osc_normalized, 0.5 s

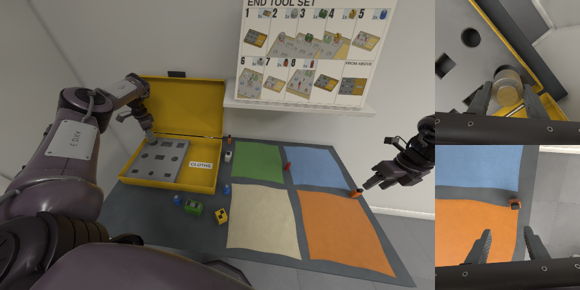R 589 -398 134, 0 0 -100, 38 -92 0, 50. L 541 589 94, 0 0 -100, 52 86 0, 47. Base. Head 22 45. Camera 132 32 608, 65 26 -71, 37 -93 0

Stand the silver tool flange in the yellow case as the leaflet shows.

[0.000, 0.000, 0.000, 0.000, 0.000, 0.000, 0.09, -0.002, -0.001, -0.100, 0.000, 0.000, 0.000, 0.32, 0.000, 0.000, 0.000, 0.000, 0.000]
